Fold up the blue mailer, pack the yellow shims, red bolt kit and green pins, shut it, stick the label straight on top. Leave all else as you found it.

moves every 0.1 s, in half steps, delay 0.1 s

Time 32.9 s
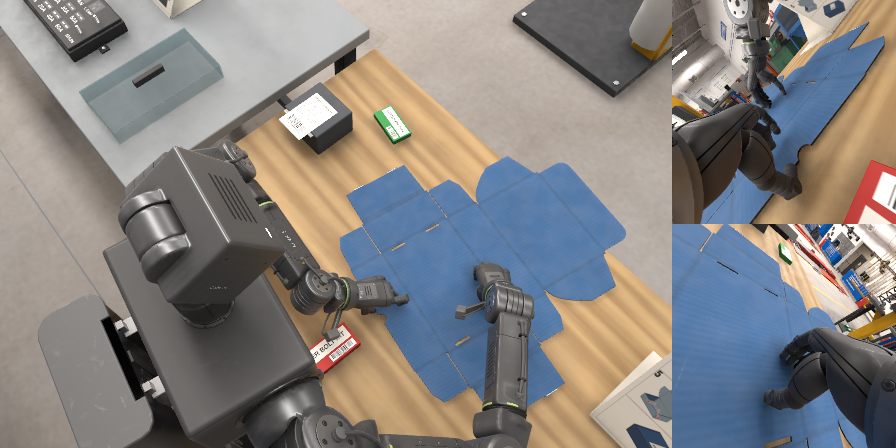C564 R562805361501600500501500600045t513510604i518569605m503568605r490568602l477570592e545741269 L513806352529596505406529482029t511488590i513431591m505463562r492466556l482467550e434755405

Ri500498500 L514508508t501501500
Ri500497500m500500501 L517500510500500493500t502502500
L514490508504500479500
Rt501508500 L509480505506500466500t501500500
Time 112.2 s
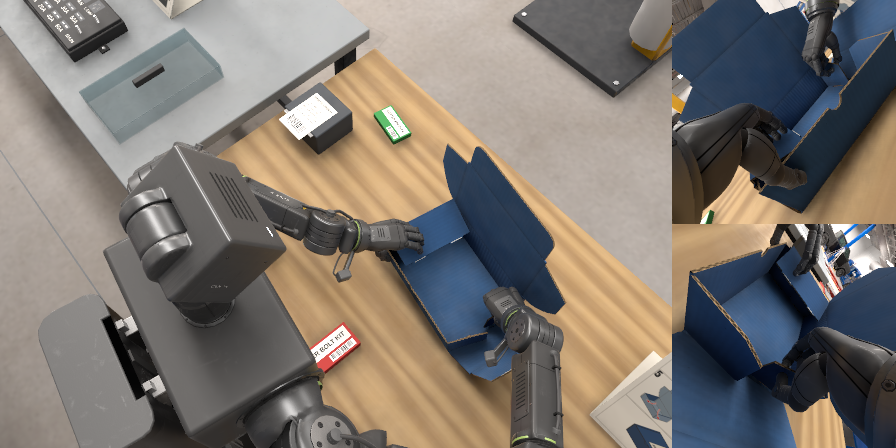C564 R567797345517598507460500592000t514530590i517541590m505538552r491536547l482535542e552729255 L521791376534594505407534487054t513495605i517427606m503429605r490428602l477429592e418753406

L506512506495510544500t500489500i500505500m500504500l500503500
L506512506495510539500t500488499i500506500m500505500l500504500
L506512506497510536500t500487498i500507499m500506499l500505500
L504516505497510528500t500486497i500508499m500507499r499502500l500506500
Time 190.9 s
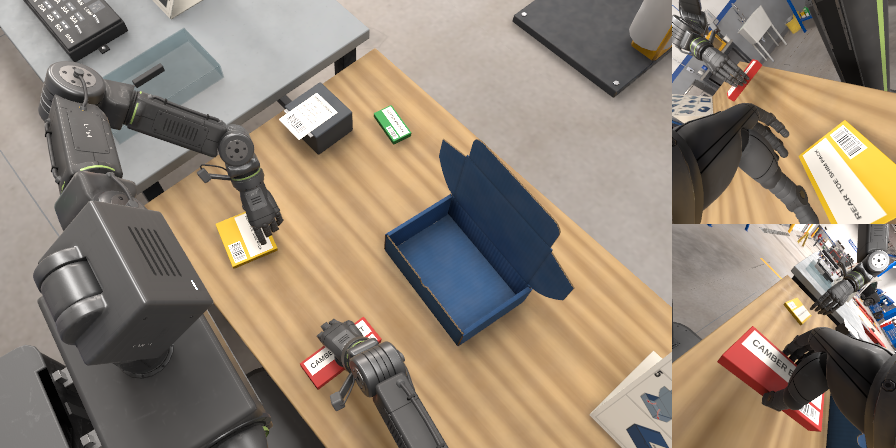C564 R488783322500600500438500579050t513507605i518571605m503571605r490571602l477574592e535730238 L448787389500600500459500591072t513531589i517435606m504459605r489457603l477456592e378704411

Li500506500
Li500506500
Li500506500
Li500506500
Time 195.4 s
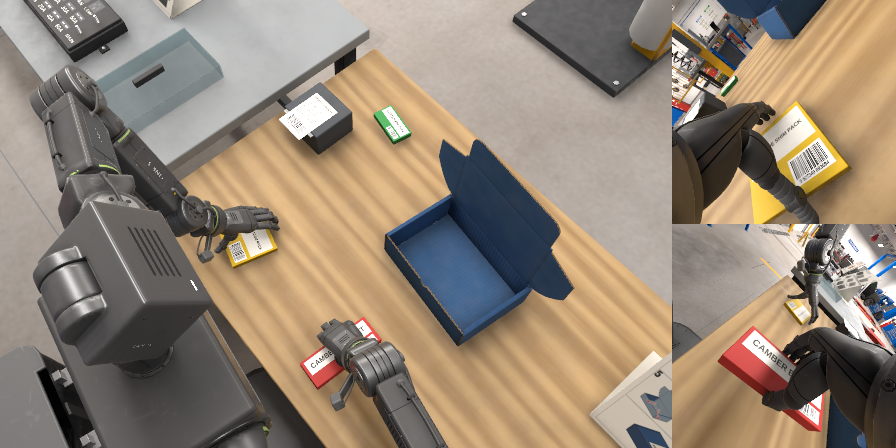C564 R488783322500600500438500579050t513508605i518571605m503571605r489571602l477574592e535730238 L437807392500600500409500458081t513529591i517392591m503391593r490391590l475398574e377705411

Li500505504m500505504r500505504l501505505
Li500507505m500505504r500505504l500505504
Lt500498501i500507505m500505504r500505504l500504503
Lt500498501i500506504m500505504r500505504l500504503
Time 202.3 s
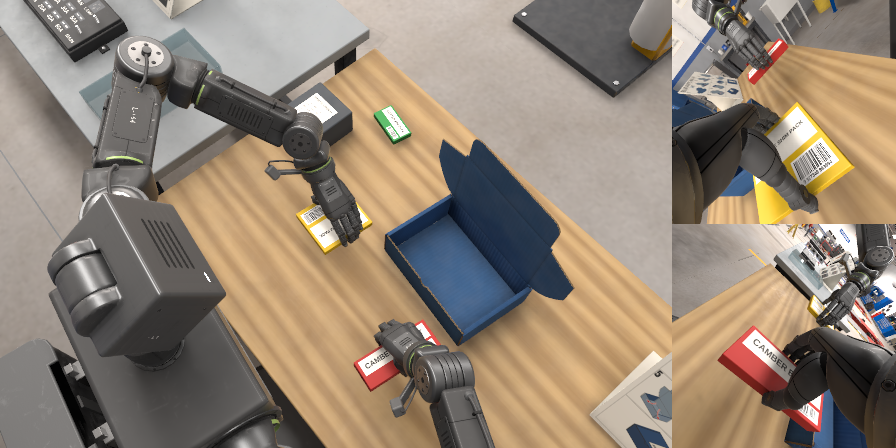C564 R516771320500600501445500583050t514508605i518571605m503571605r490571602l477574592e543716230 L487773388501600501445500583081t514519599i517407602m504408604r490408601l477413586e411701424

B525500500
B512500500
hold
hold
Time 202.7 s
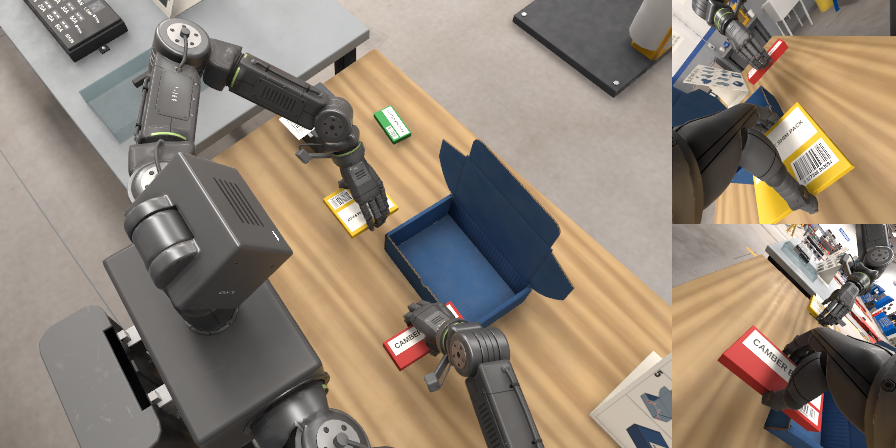C564 R527772327499600500445500583050t514508605i518571605m503571605r490571602l477574592e552716236 L499774395500600500445500583081t514519599i517407602m504408604r490408601l477413586e420701430

hold
Lt495489503r501506502
L506502502499500502500
hold
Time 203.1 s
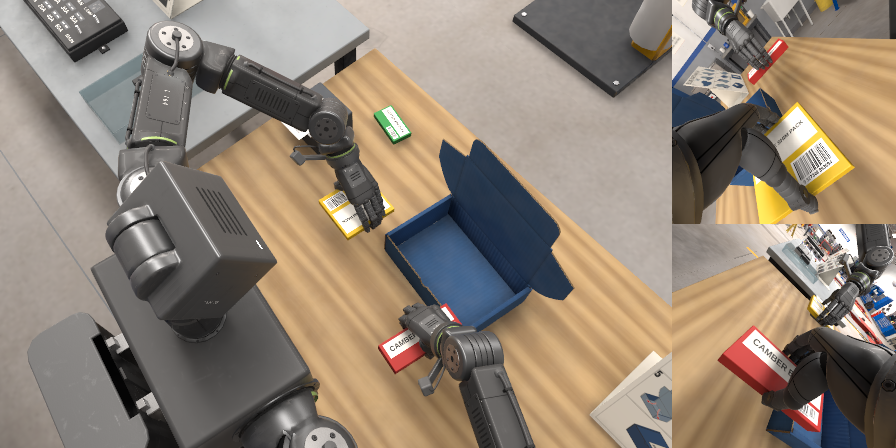C564 R525772326500600500445500583050t514508605i518571605m503571605r490571602l477574592e552716236 L497774394500600500445500583081t514519599i518407602m504408604r490408601l477413586e420701430

hold
Rt499524496i499486499 L495496497
Lr500507502
hold
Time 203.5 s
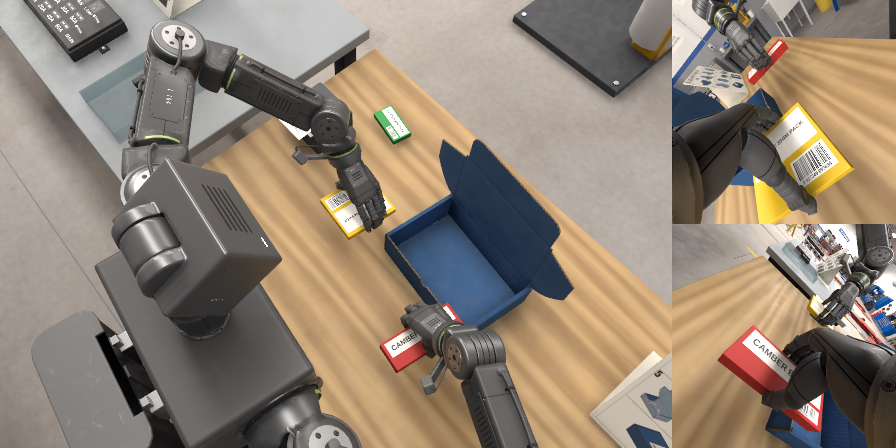C564 R526772326500600500445500583050t514508605i518571605m503571605r490571602l477574592e552716236 L497774394500600500445500583081t513520599i518407602m504408604r490408601l477413586e420701430

hold
hold
L538502479
L576506462
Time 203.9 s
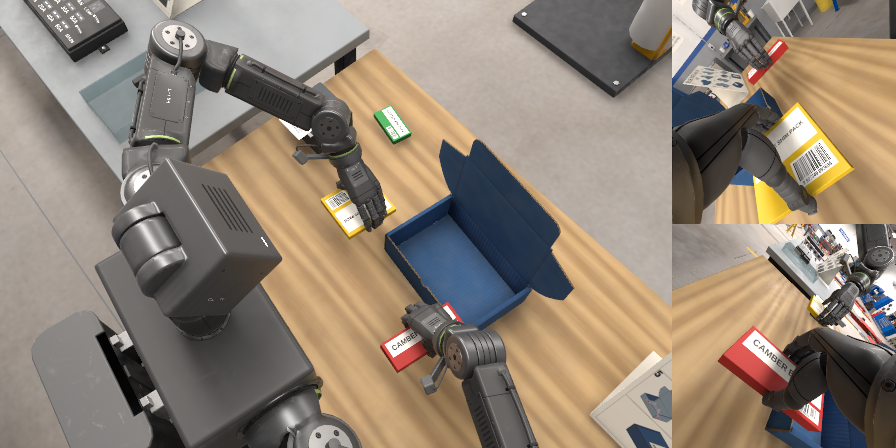C564 R526772327500600500445500583050t513508604i517571605m503571605r490571602l477574592e552716236 L497774394500600500445500583081t513520599i518407602m504408604r490408601l477413586e420701430

L608510447
L615512442t498489503i500515504m499508501e628518484
L616512440e626516476
L616510440e626518466
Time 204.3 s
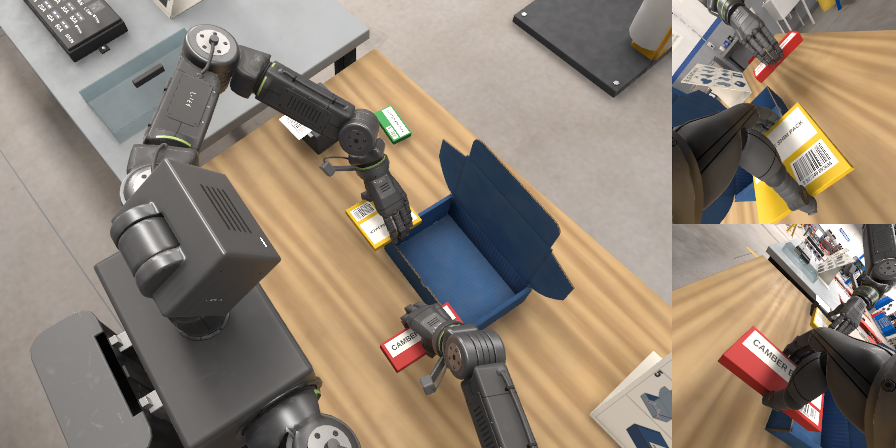C564 R526772327500600500445500583050t513508604i517571605m503571605r490571602l477574592e552716236 L513776387499600500445500583081t513520599i518407602m504408604r490408601l477413586e437704429

L616510440e623522457
L610510443e611520452
L578506458
hold
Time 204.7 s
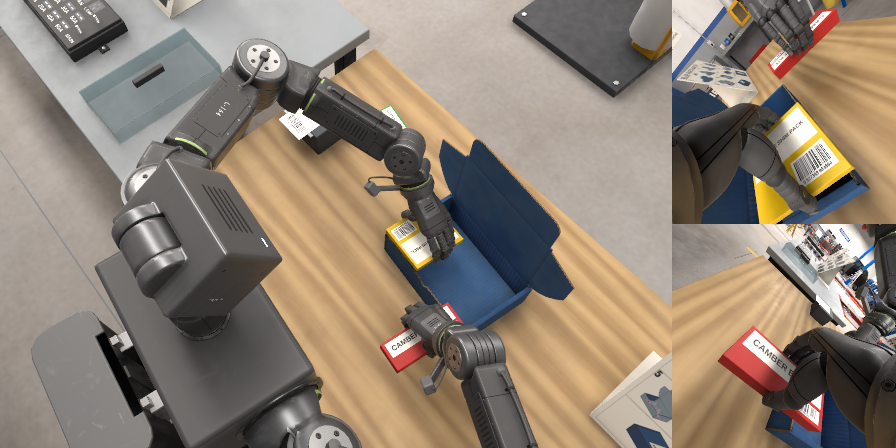C564 R526772326500600500445500583050t513508604i517571605m503571605r490571602l477574592e552716236 L533778378499600500445500583081t514520599i518407602m503408604r490408601l477413586e458707423

hold
hold
hold
hold
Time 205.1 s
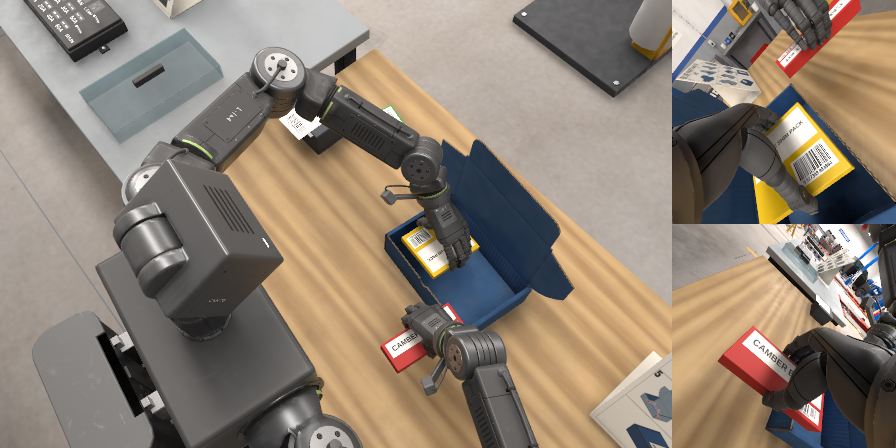C564 R526772326500600500445500583050t513508604i517571605m503571605r490571602l477574592e552716236 L538778375499600500445500583081t514520599i518407602m503408604r490408601l477413586e462708420

L498500499501500498500
L502502501
L518518512
L533538522
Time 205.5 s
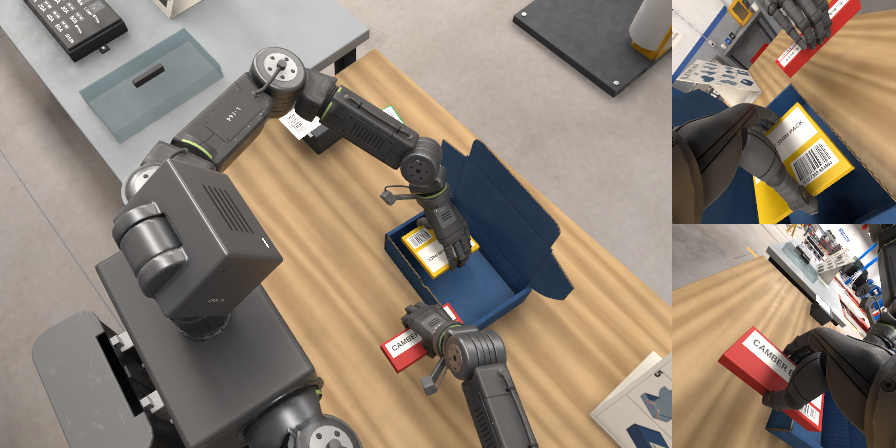C564 R526772326500600500445500583050t513508604i517571605m503571605r490571602l477574592e552716236 L538779375500600500445500583081t514520599i518407602m503408604r490408601l477413586e462708420

L532566521
L518590512t496488503m501508502
L504602505e519564464
L497602501e515562462
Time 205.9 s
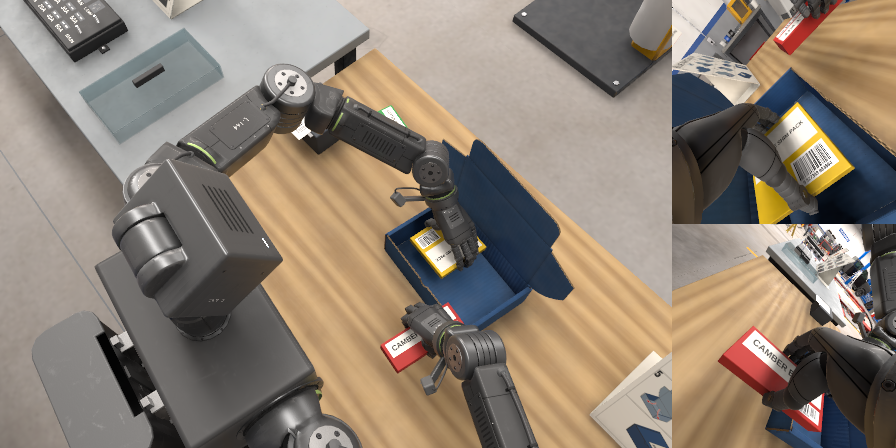C564 R526772326500600500445500583050t513508604i517571605m503571605r490571602l477574592e552716236 L543788378500600500445500583081t514520599i518407602m503408604r490408601l477413586e466716416

L496584499e512552467
L496560499e510540473
L496532499
L497512498
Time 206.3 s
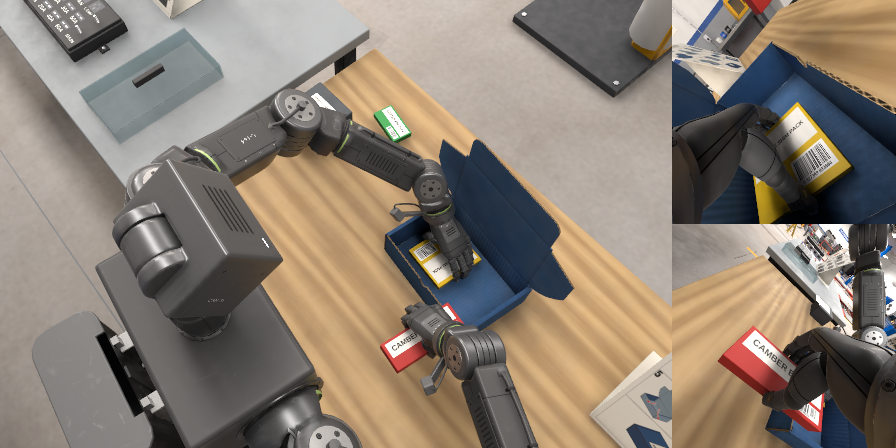C564 R526772326500600500445500583050t513508604i517571605m503571605r490571602l477574592e552716236 L543804379500600500445500583081t514519599i518407602m504408604r490408601l477413586e468725410

hold
hold
hold
L498498499500500500500
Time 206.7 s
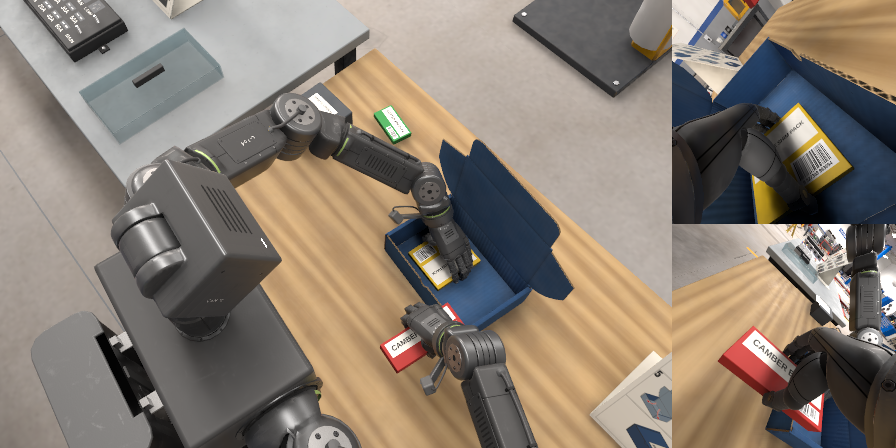C564 R526772326500600500445500583050t513508604i517571605m503571605r490571602l477574592e552716236 L543805378501600500445501583081t514519599i518407602m504408604r490408601l477413586e468726410

hold
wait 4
Rt498524496i501486499
hold
Lt499491503i500511503m500506501r501505501
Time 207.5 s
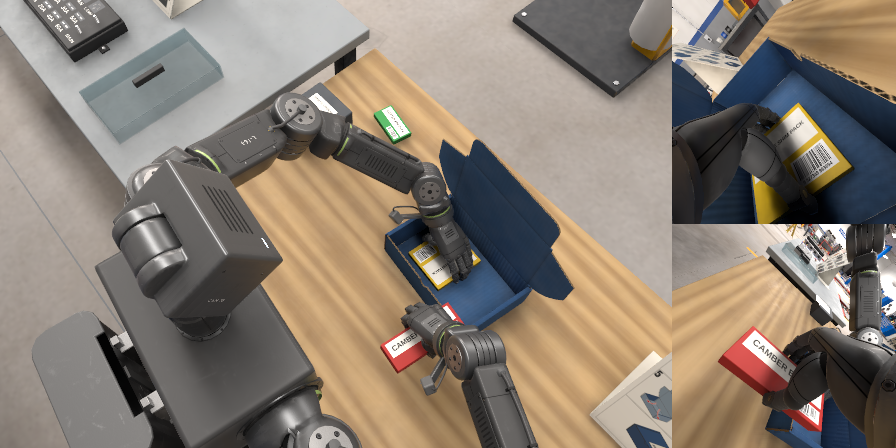C564 R526772326500600500445500583050t513508604i517571605m503571605r490571602l477574592e552716236 L543805378501600500445500583081t514519599i518407602m504408604r490408601l477413586e468726410

Lt499498501i500503501m500502500r500501500
Lt500501500i500499500m500499500r500499500
Rt501524497 Lt499501499i500499499m500499499r500499499l500499499
Lt498501499i500498499m500498499r500498499l500498498
Lt498501498i500498498m500498498r500498498
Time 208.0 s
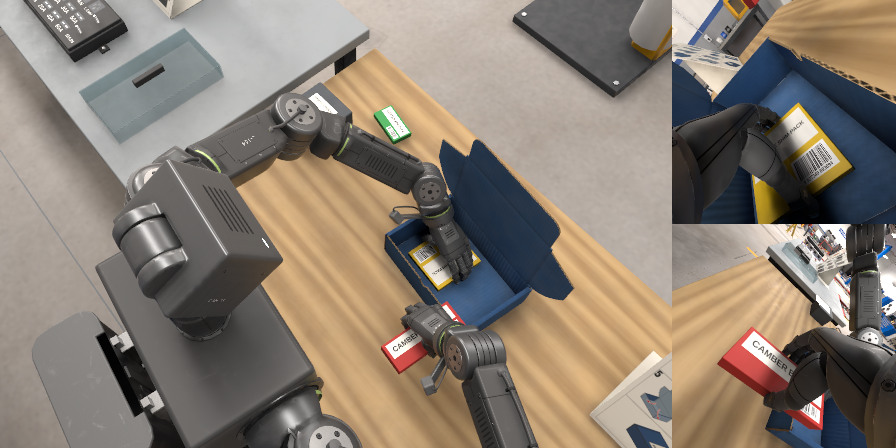C564 R526772326500600500445500583050t511508604i518570606m503571605r490571602l477574592e552716236 L543805378501600500445500583081t514522598i518405601m504406604r490407601l477413586e468726410

Lt501504497i500495497m500493495r500493496l499492494
Rt502524496r500497499 Lt500503498i500495497r500493495l500492494
Lt500500499i500497498r499495496
Lt499497501r499498498
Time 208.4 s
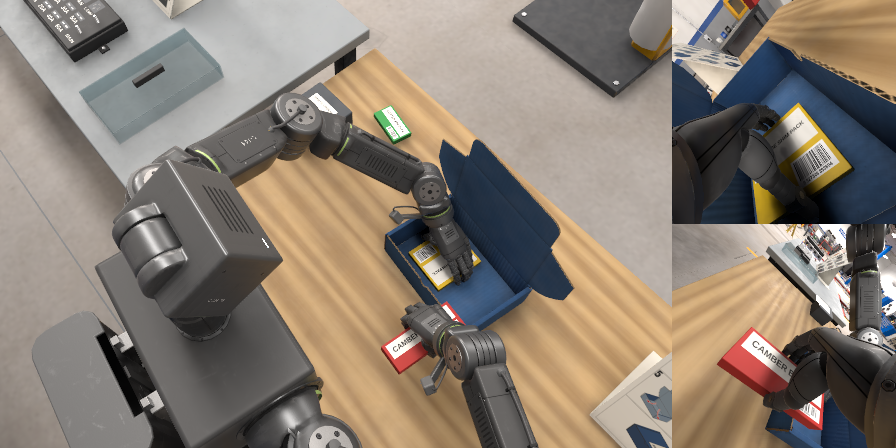C564 R526772326500600500445500583051t511507605i518570606m503571605r490571602l477574592e552716236 L543805378501600500445500583081t514525595i518401598m504400599r490401597l477409584e468726410

hold
Lt500498501
Ll499497498
hold
Rt502524496r500496500 L497496501l499497497
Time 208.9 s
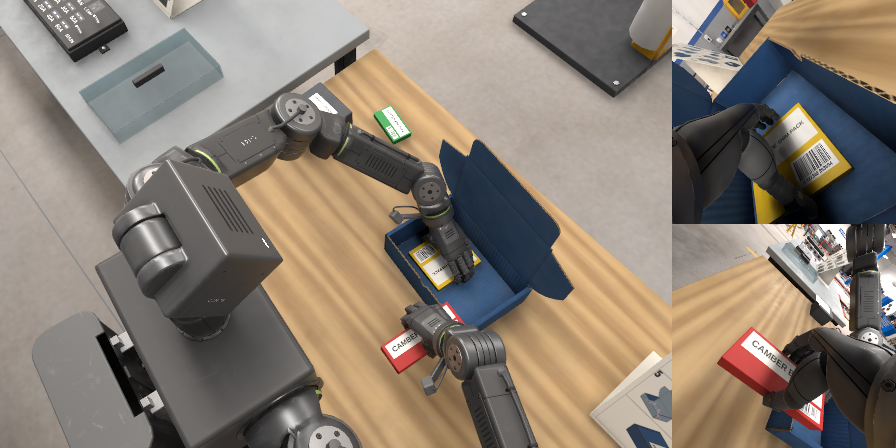C564 R526772326500600500445500583050t512507605i518570606m503571605r490571602l477574592e552716236 L543805378501600500445500583081t513522597i518400597m504399598r489399595l478407582e468726410

L497484501l499496497
L498466499
L498434499
L497404501
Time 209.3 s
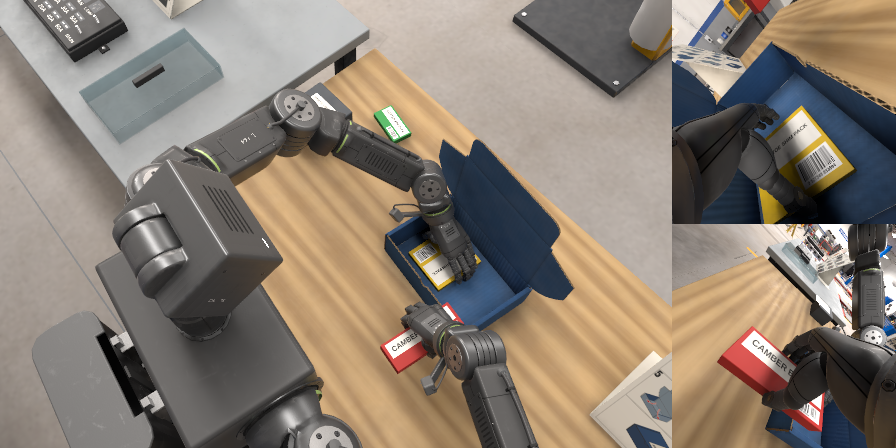C564 R526772326500600500445500583050t513508605i518571606m503571605r490571602l477574592e552716236 L543802378501600500445500583081t513522597i518400597m504399598r489399595l477403579e468724411

L497382501e490426537
L496380499
L496414499
hold
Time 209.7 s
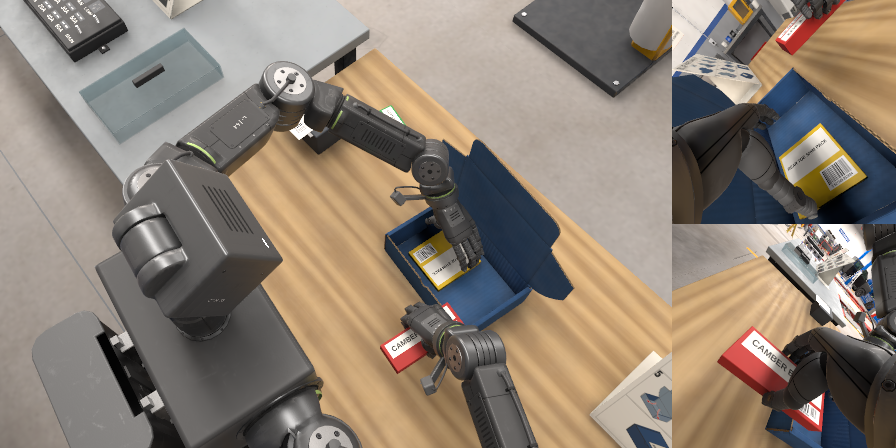C564 R526772326500600500445500583050t513508605i518571606m503571605r490571602l477574592e552716236 L543783378501600500445500583081t513522597i518400597m504399598r489399595l476403578e466713417

hold
hold
hold
L497498498
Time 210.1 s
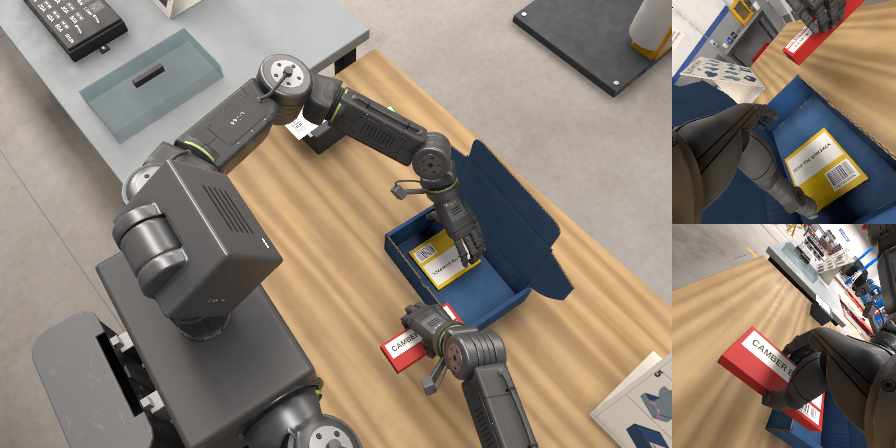C564 R526772326500600500445500583050t513508605i518571606m503571605r490571602l477574592e552716236 L543780379501600500445500583081t513522597i518400597m504399598r489399595l476403578e465710418

hold
L492496509t500498502i500502502m500503503r500502502l500503503
L470494542t500491505i500507505m500509506r500508505l500508506
L445490579t500489507i500511507m500512507r500511507l500511508
L429488604t500490505i500513506m500514504r500512505l500509506e424492538
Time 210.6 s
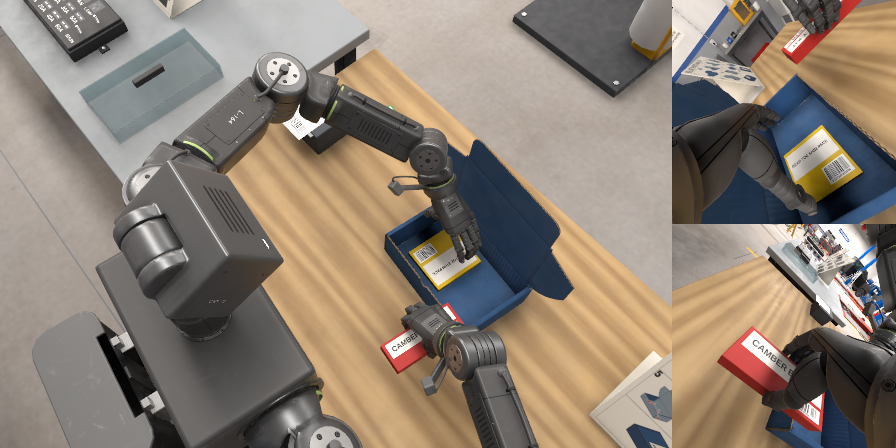C564 R526772326500600500445500583050t513508605i518571606m503571605r490571602l477574592e552716236 L541779382501600500445500583081t513517600i518404600m504404602r489403598l476408583e463710419

L422486614i500514504m500513502r500512503l500509505e419492535
L421486616t500492502i500510502m500510501r500511501e422490530
L421486616t500491501m500505500r500506500l500504502e421490525
L421488616501500503500t500496501m499500500r500503500e432488520
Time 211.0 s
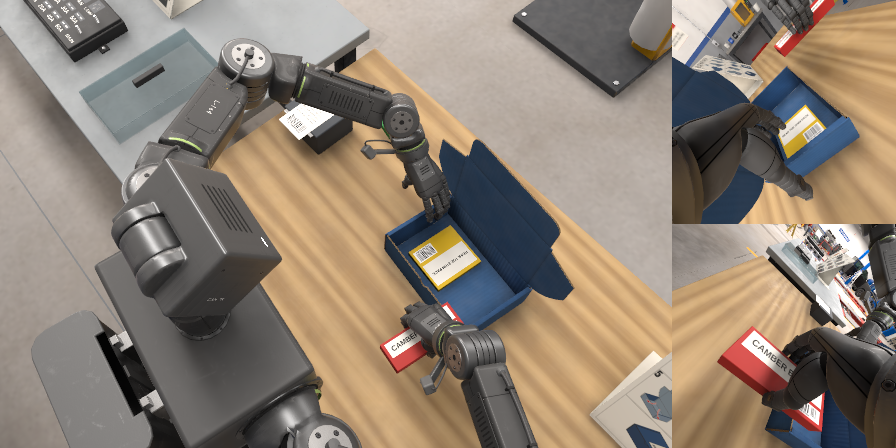C564 R526772327500600500445500583050t513508605i518571606m503571605r490571602l477574592e552716236 L528777402501600500445501583076t513507604i518419606m504419606r489418602l476418589e449709426

L422488614t500481503i499511501m500506500
L428490608501496503500t500496501i499501500m500501500
L440494597500488500500t500484501i499506501m500505500
L465500578500476500500t500508498i500495499m500498500
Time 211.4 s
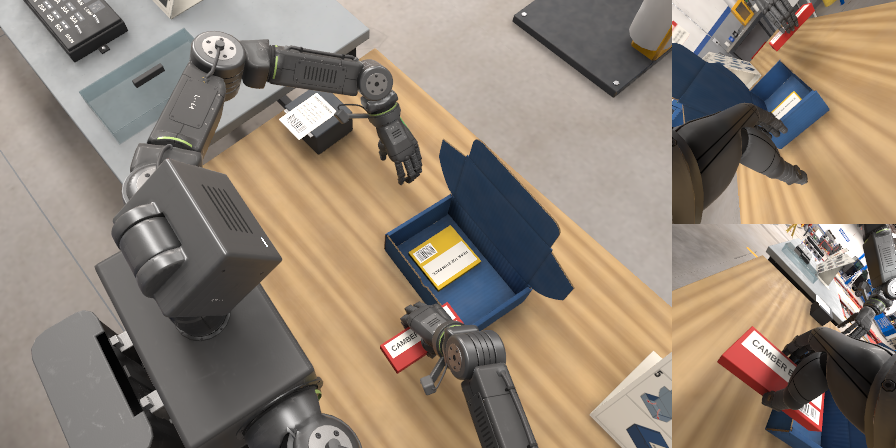C564 R526772327500600500445500583050t513508605i518571606m503571605r490571602l477574592e552716236 L516775421501600500444500583059t513495606i517424606m504422605r489419602l477419589e437707429

L487508559500464500500t500504500i500500499m499500500
L501514549502456501500t500509498i501495499m500497500
L507514543502452501500
L507514543502452501500
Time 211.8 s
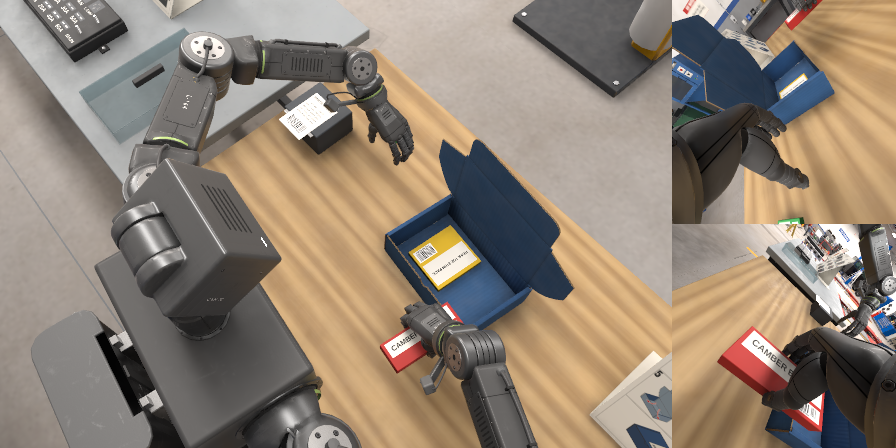C564 R526772327500600500445500583050t513508605i518571606m503571605r490571602l477574592e552716236 L513777432500600500428500569066t513499606i518422606m503421605r489419602l477419589e432707429

L507514543500452500500e497496501
L507514543500452500500t500501500
L507514543500452500500
L508514542501452498500
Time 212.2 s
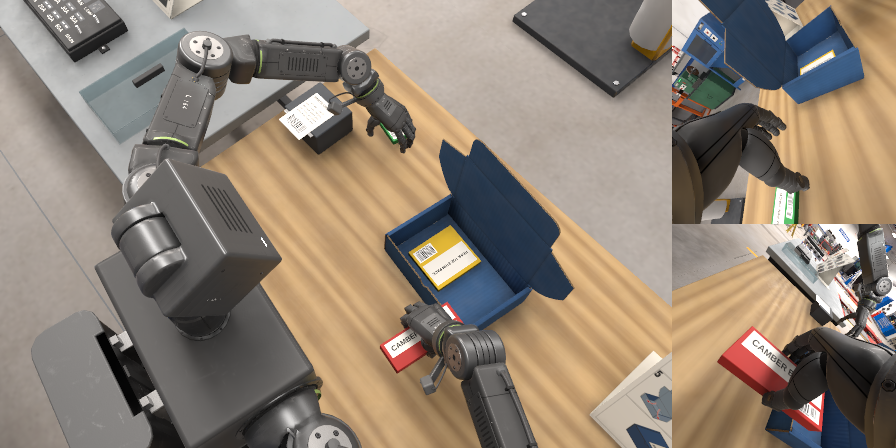C564 R526772327500600500445500583050t513508605i518571606m503571605r490571602l477574592e552716236 L515780439500600499411500545069t513501604i518420605m504420605r489419602l477419589e431707429

L508514542501452498500
L507514540501452498500
R504498505 L507514540500452500500
R526502527 L507514543500452500500
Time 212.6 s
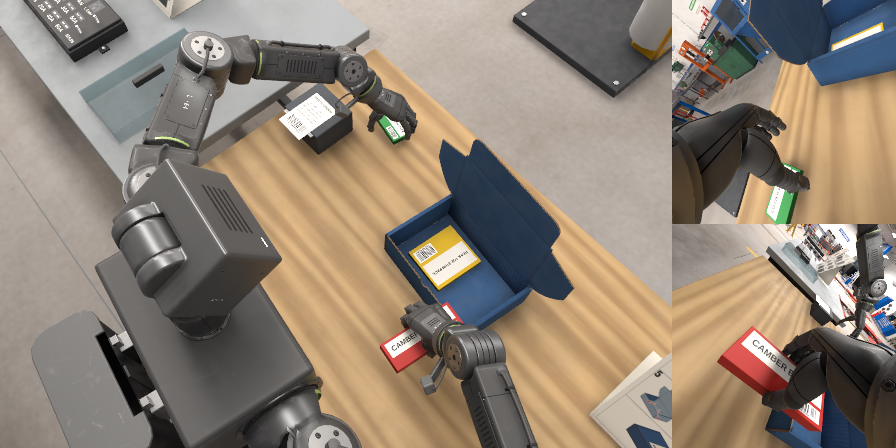C564 R526772327500600500445500583050t513508605i518571606m503571605r490571602l477574592e552716236 L516782447500600499402500518069t513501605i518420605m504420605r489419602l477419589e431707429

R548504551 L507514543502452501500
R566508568 L510514543503452499500e524488499
R571508574 L510514543503452499500e532484499
R573508575 L508512542501452498500e534484499
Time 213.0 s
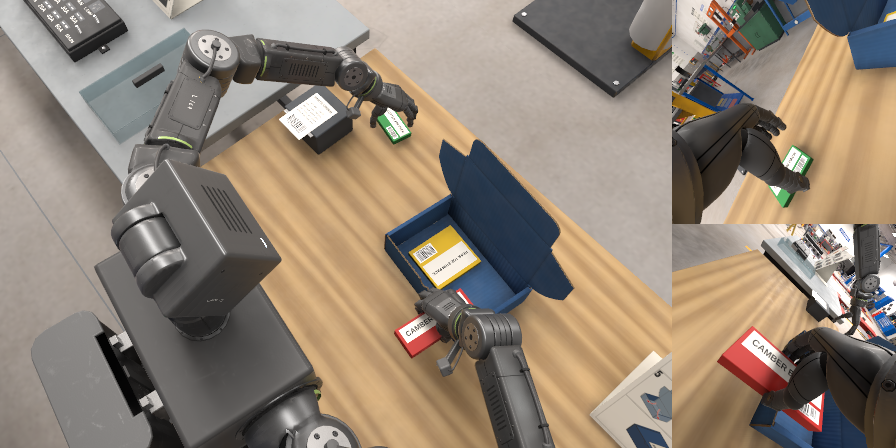C564 R533773334500600500444500583050t513508605i518571606m503571605r490571602l477574592e554718243 L518785454500600499400500493069t513501605i518420605m504420605r489419602l477419589e434707429

R573508575 L507512540500452500500e538488497
R573508575 L506512542500452500500e547486495
R566508570 L508510539500456500500e543494493
R544504549 L506506528503470499500e530498494
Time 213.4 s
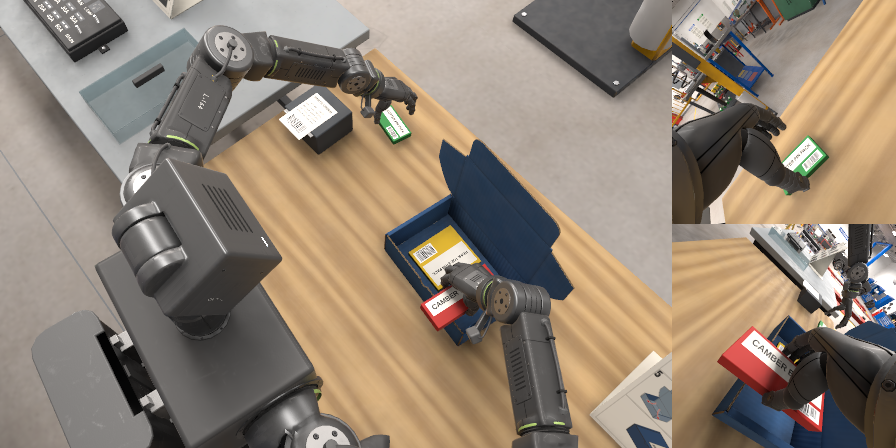C564 R547775348499600500444500583050t513508605i518571606m503571605r490571602l477574592e556720256 L519788462500600499408500462069t513501605i518420605m504420605r489419602l477419589e439704429

Ri499486498
hold
R499496497
hold
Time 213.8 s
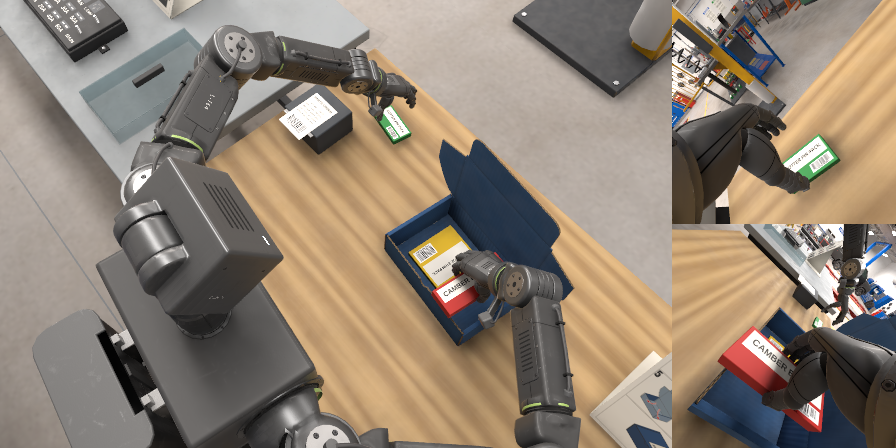C564 R551776353500600500445500583050t513508605i517571605m503571605r490571602l477574592e556721262 L520789465500600500412500453069t513501605i518420605m504420605r489419602l477419589e443703428

hold
hold
R518516512
R536538522 L498502496
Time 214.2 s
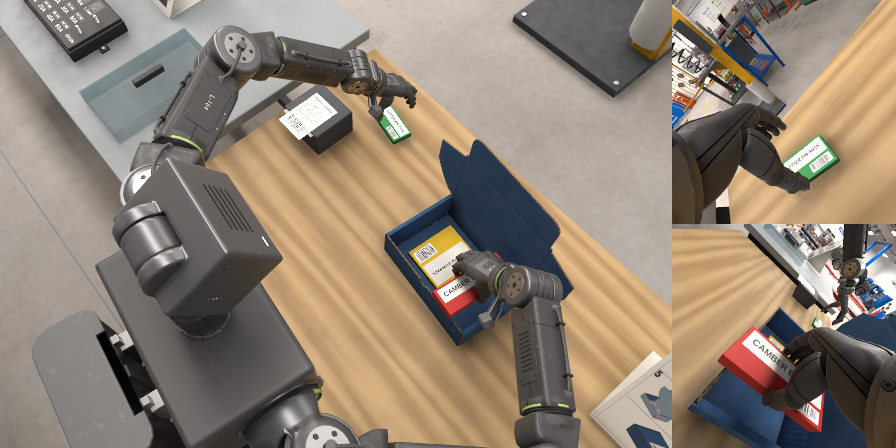C564 R551776353500600500445500583050t513508605i517571605m503571605r490571602l477574592e556721262 L520789465500600500412500453069t513501605i518420605m504420605r489419602l477419589e443703428

R534568520 L498530496500498500500
R518588512 L498556499
R505602503 L498564499
R498602499 L499556497500498500500
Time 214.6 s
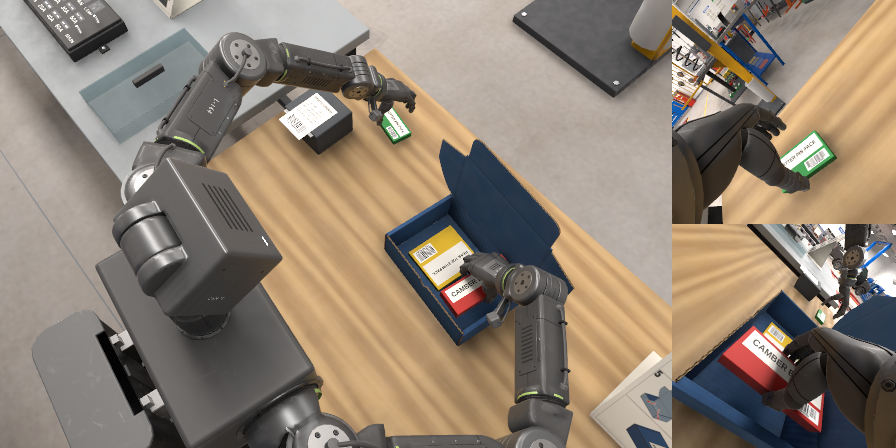C564 R556788357499600500445500583050t513508605i517571605m503571605r490571602l477574592e554726268 L520795465500600499412500453069t513501605i518420605m504420605r489419602l477419589e444706427

R498582496t499524496r501497500e479534524 L498546496
R498558496 L498540496
R498530496 L498526496
R499512497 L498514496
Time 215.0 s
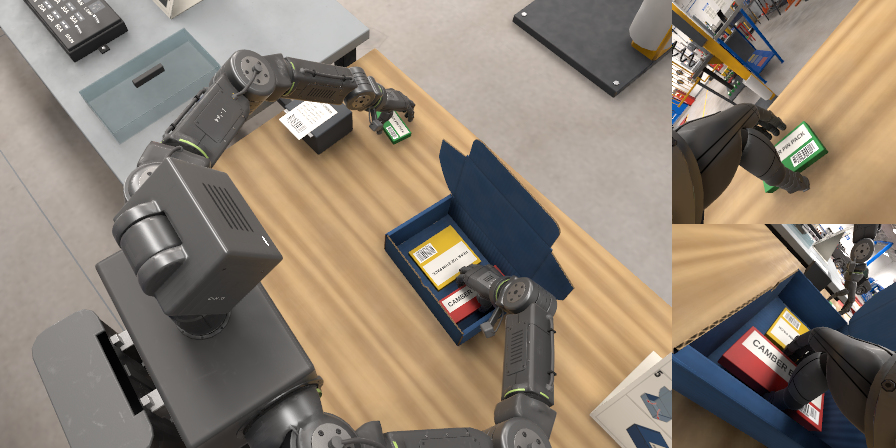C564 R556802356500600500445500583050t513508605i517571605m503571605r490571602l477574592e551732272 L520803465500600499412499452069t513501605i518420605m504420605r489419602l477419589e447714425

R498502499
hold
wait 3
L498496496
L498494496
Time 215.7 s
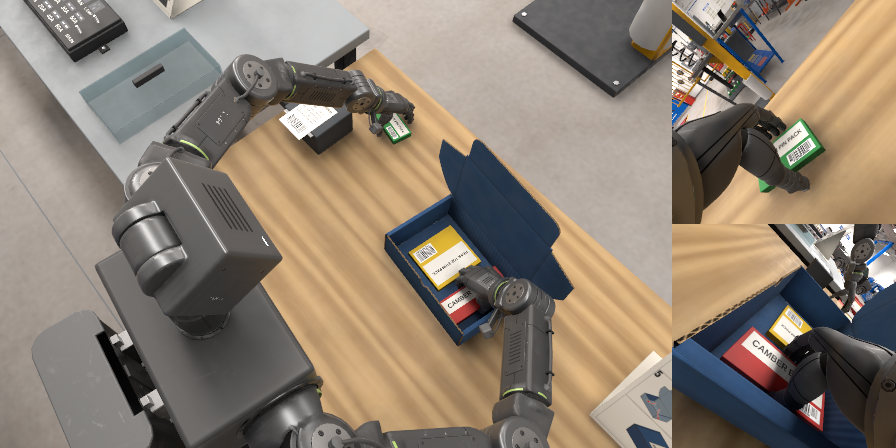C564 R556803357500600500445500583050t512507605i517570605m503571605r490571602l477574592e550733272 L520805465500600499412500452069t513501605i518420605m504420605r489419602l477419589e448716424

hold
hold
Rt501524496r500497500
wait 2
Rt501512499i500493499m500496499r500498500 Lt500495500i500504500m500505500r500505500l500512503
Rt499500500i500500501m500499500r501500500
